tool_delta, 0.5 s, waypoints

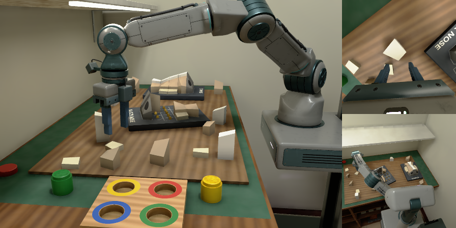R -145 276 778, -3 100 3, 54 -1 84, 52. Base. Camera 334, 0 30 95, 100 0 0

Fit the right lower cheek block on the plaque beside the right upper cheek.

R498467509502495515500 B500500500
